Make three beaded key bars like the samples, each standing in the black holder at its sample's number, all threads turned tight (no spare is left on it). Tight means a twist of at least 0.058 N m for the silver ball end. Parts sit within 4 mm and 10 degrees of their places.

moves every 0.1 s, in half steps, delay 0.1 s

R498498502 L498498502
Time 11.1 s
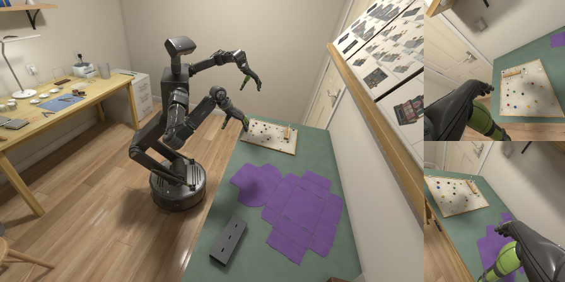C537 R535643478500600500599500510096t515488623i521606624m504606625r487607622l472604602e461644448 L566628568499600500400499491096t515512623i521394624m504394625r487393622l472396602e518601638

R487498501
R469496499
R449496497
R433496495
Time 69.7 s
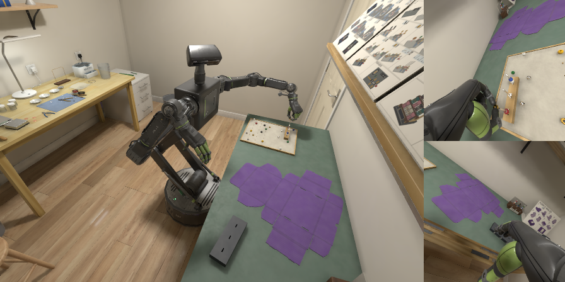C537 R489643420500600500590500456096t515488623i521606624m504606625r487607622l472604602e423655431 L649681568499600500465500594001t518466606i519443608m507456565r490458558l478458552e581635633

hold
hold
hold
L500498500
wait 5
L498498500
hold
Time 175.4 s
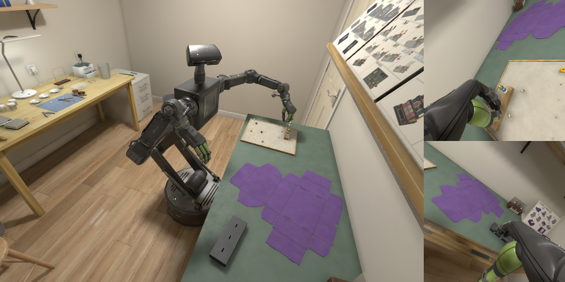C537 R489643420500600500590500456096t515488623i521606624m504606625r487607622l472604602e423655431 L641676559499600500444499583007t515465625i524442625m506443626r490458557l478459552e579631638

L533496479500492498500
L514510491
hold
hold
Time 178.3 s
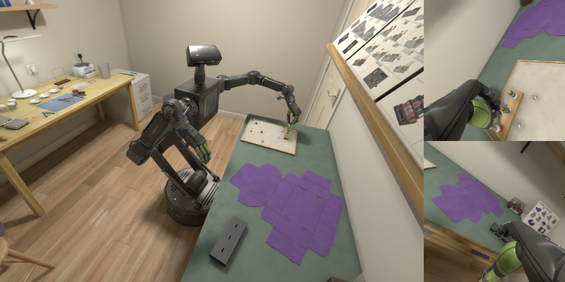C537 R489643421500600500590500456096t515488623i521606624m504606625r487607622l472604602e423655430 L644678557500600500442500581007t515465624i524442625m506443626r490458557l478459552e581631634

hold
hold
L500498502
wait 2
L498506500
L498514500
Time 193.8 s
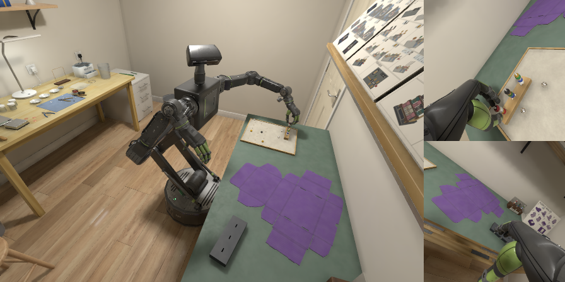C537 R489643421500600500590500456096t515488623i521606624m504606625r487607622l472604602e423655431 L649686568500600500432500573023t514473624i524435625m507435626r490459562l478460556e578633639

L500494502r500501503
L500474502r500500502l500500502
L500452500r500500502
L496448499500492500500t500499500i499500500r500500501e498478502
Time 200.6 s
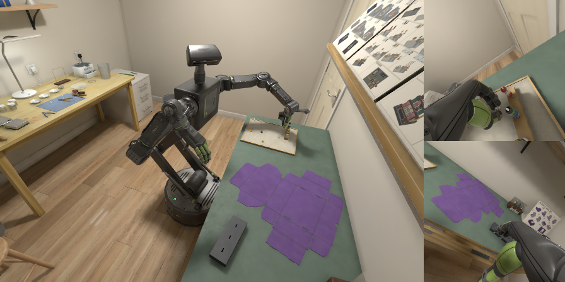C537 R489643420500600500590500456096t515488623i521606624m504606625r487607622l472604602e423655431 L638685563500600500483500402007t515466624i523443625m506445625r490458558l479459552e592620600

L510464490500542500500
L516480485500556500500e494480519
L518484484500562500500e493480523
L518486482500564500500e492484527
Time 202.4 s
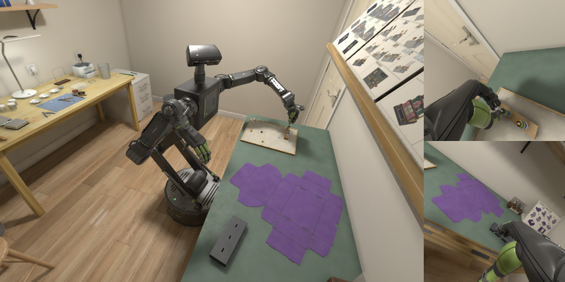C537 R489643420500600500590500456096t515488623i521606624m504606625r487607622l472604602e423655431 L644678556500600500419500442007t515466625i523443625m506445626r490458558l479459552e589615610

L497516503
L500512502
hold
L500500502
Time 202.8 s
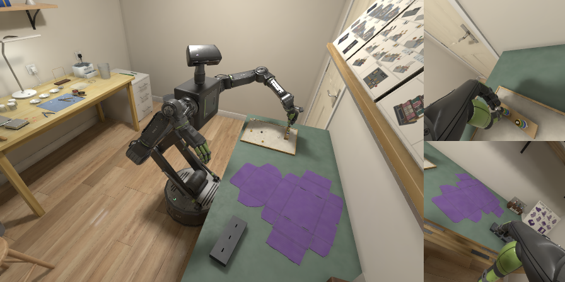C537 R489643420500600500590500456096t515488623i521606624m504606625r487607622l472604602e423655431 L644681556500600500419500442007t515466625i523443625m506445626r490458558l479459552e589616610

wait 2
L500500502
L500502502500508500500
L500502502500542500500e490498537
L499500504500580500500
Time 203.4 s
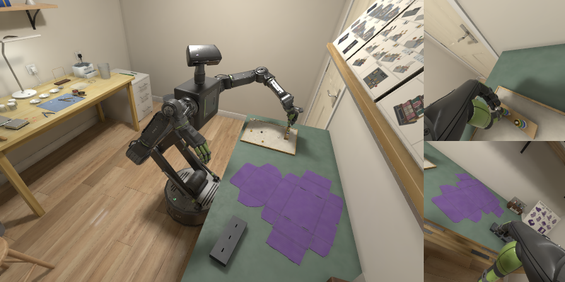C537 R489643420500600500590500456096t515488623i521606624m504606625r487607622l472604602e423655431 L644682556500600500412500452007t515466625i523443625m506445625r490458558l479459552e588616613

L499500504500598500500
L499500504500600500500e470512579
L502502502500596500500
L500502500498592500500
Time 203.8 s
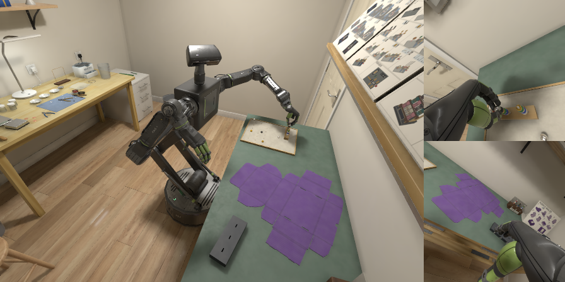C537 R488643421501600500590500456096t515488623i521606624m504606625r487607622l472604602e423655431 L644681557500600501402500522007t515466625i523443625m506445625r490458558l479459552e583619628

L500502500498584500500
L500500502500578500500
L502502502500572502500
L502500500500572502500
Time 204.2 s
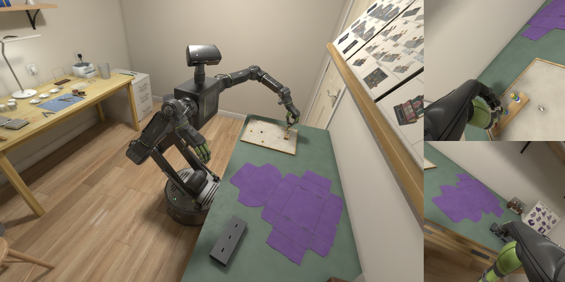C537 R488643421501600500590500456096t515488623i521606624m504606625r487607622l472604602e423655431 L644681556500600500426500567007t515466625i523443625m506445625r490458558l479459552e581623633

L502500500500574500500e511538488
L500500500500576500500e517556477
L500502502500588500500t501491498
L500502502500596500500
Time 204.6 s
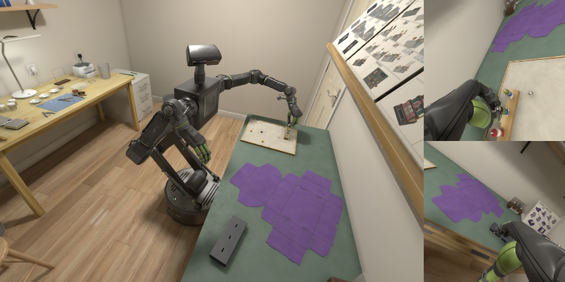C537 R488643421501600500590500456096t515488623i521606624m504606625r487607622l472604602e423655431 L645682556499600500480500598007t515466625i523443625m506445625r490458558l479459552e585632628

L500500500500600500500
L498500500500592500500
L498500500500560500500
L498500500
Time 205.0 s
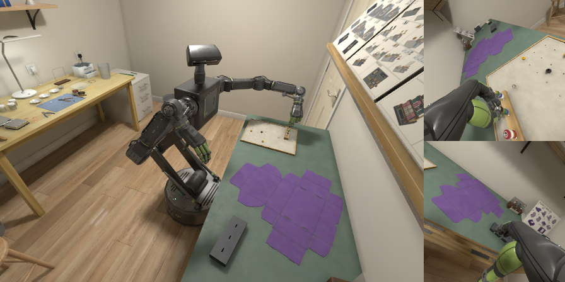C537 R489643420500600500590500456096t515488623i521606624m504606625r487607622l472604602e423655431 L644682556499600499538501593007t516466625i524442625m506445625r490458558l479459552e591634609

hold
hold
hold
hold
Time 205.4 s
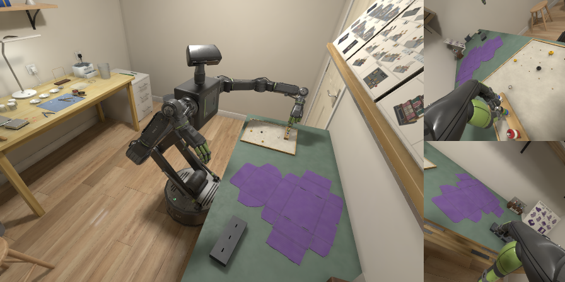C537 R489643420500600500590500456096t515488623i521606624m504606625r487607622l472604602e423655431 L644682556499600499541501591007t516466625i524442625m506446625r490458558l479459552e591634608

L501500504502460498500t499496499i500502500m500502500
L499500506502422498500t500499500i500500501m500500501e471494602
L496498509498408500500t500502500i500498500m500498500
Re500500500 L497498505496408499500t501504500i500496499m500496499e463480584
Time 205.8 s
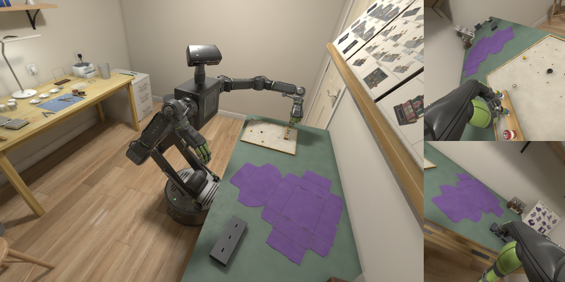C537 R489643420500600500590500456096t515488623i521606624m504606625r487607622l472604602e423655431 L644682557500600501498499600009t515467625i524441626m506444626r490458558l479459552e586633624

L500498502498410500500t501505500i500494499m500492499r500500502l500500502
L498496498498416500500t500503500r500501505l500500503
L498496498498420500500t500500499i500499500l500502505e484472525
L500498500498422500500m500499500r500501505
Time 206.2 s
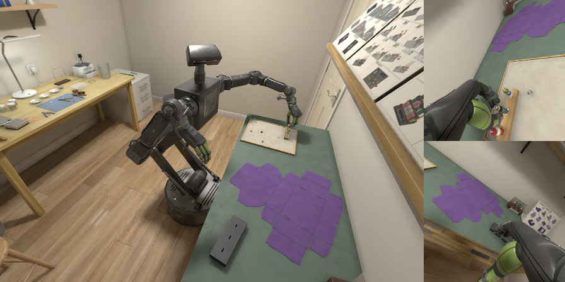C537 R489643421500600500590500456096t515488623i521606624m504606625r487607622l472604602e423655431 L644682556499600500440499580020t515471625i524436625m506437625r490459562l478459556e581628633

L500498500498424500500r500501503l501501503
L500498500498424500500r500500502l500500502e505478489
L500498500500418500500t499500500r500500501
L502496500500408500500l500500501
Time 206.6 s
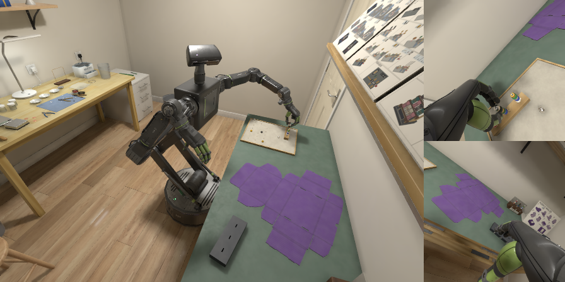C537 R488643421500600500590500456096t515488623i521606624m504606625r487607622l472604602e423655431 L644682557499600500406500535018t515470624i524437625m506436625r490460565l478460559e582623632

L502498500500400500500
L500498500500392498500e532482421
L500500500500390500500
L500498500500386500500
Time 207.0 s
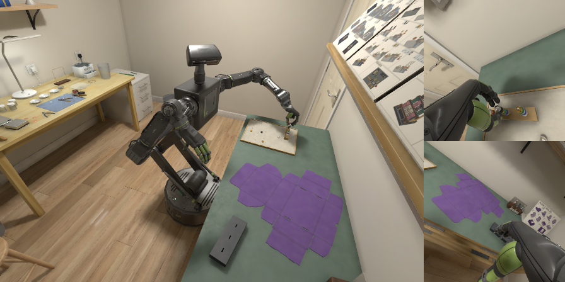C537 R488643420500600500590500456096t515488623i521606624m504606625r487607622l472604602e423655431 L644682556501600499408500461018t515470624i524437625m506436625r490460566l478461559e588621617

L500500502502388502500
L498500502502388502500e517508395
L496500501500402502500
L496498501500444500500
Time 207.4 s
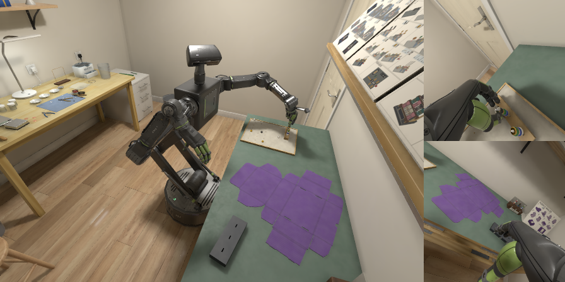C537 R489643420500600500590500456096t515488623i521606624m504606625r487607622l472604602e423655431 L645681556501600500456500410018t515470624i524437625m506436625r490460566l478461559e592623596

hold
hold
L499500504500500502500
L500500502
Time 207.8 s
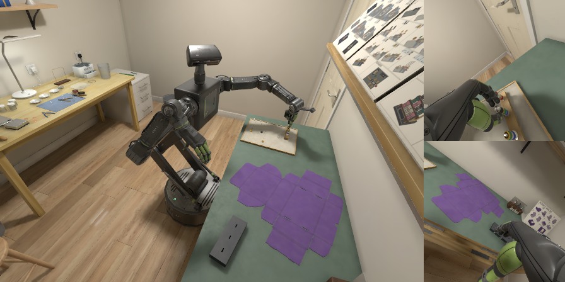C537 R489643420500600500590500456096t515488623i521606624m504606625r487607622l472604602e423655431 L644681557501600500471500404018t515470624i524437625m506436625r490460566l478461559e592623594

hold
Lt500496500i500503500m500505500
hold
Lt500496500i500503500m500504500
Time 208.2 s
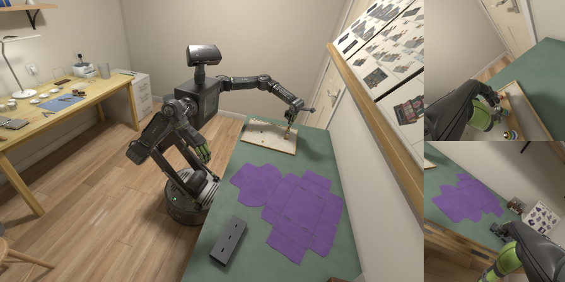C537 R489643420500600500590500456096t515488623i521606624m504606625r487607622l472604602e423655431 L644682556500600500471500404014t515468624i524438625m506439625r490460566l478461559e592624594

Lt500499500i500499500m500501500
Lt501489497i499504499m499506498r500500499l500500499
Lt502482493i498508497m499509495r500500497l501500497
L500498502500514500500t501488496i499506498m500506497
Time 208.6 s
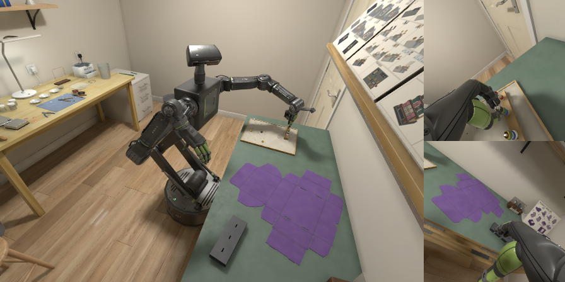C537 R489643420500600500590500456096t515488623i521606624m504606625r487607622l472604602e423655431 L644682556500600500471500404007t515464624i524440625m506443625r490460565l478461559e592624594

L500498502500554500500t501489496i499507498r500500497l501499497
L502498502500592500500t501488495i498509497m500504498r500500497e491482580
L499498504498608500500t501486495i498510497r500500497l500500498
L500498502498610500500t501484494i498510496m500505498r500500497l500500498
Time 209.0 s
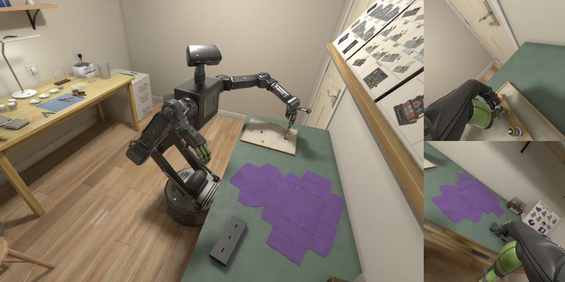C537 R489643420500600500590500456096t515488623i521606624m504606625r487607622l472604602e423655431 L644682556500600500431500428005t516462623i523440625m506445624r490460561l479460555e590621608

L500498500500610500500t501483493i498512496m500506498l500500498e473502596
L500500500500610500500r500499497l500499498
L500500500500610500500t501484494i498511496l500499498
L500500500500604500500t501485494i499510496m500504498e470506563
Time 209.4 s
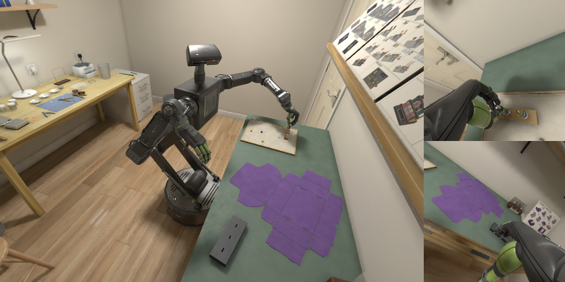C537 R488643421501600500590500456096t515488623i521606624m504606625r487607622l472604602e423655431 L644682556500600500400500500004t515462623i523440625m506445624r491459558l479459553e584623627

L500500502500592500500t501487495m500503498r499499499l500499499
L500500502498580502500t500489496i499508497m500502499
L500502502498574502500t500490496r499499499
L500500502500574500500m500502499r500498499
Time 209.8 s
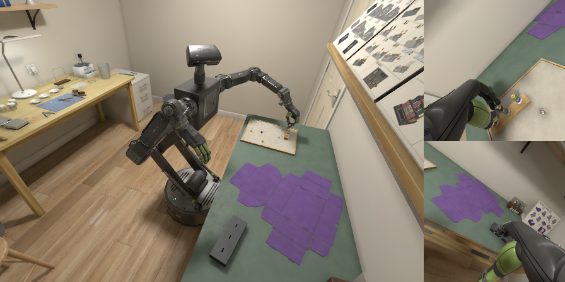C537 R488643421501600500590500456096t515488623i521606624m504606625r487607622l472604602e423655431 L644681556500600500421500561004t515462623i524441625m506445624r490458556l478458551e581625634

L502500502500574500500t501489496i498509497m500503499
L502500502500578500500t501487496i498510497m500504499e517538477
Re502500500 L500500502500584500500t501486495m499505498e523554462
L500500502500592500500m499504498
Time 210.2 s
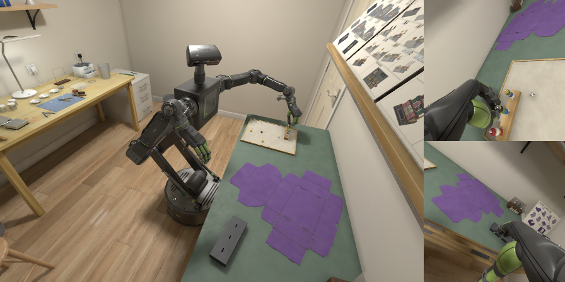C537 R488643421501600500590500456096t515488623i521606624m504606625r487607622l472604602e423655431 L645681556500600500465500594004t515462623i524441625m506445624r490457556l478458551e584632629

L499502504500598500500t501488496m500503499
L500502502502598500500t502490497i498509497m501501500
L498500502502578500500t502492498i498508498m500500501
L498500500500538498500t501492498i498507498m500499501
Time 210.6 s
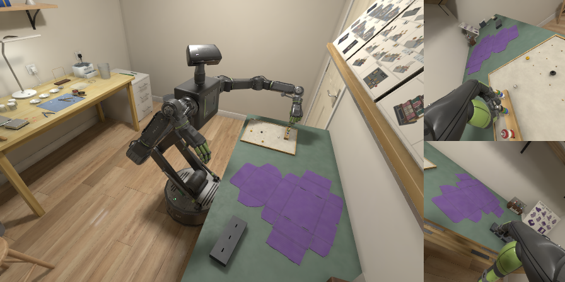C537 R489643421500600500590500456096t515488623i521606624m504606625r487607622l472604602e423655431 L644681556499600499533501595003t515462623i525441625m506446624r490457556l478458551e591635610

Lt501494498
Lt501497499i498505498m501498501
Lt501498499i499504498r500501501
Lt500499500i499503499m500497501r500501502l501501501
